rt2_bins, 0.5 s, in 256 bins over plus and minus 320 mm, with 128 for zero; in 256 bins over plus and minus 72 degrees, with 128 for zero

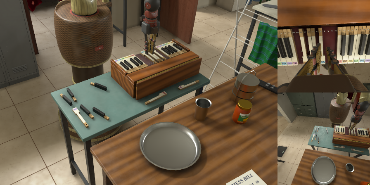R 513 157 161, 1 0 -100, -1 -100 0, 16. Base. Camera 1565 -721 975, -61 47 -64, 59 81 4

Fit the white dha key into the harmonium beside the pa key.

0 140 80 128 128 128 128 217 128 128 128
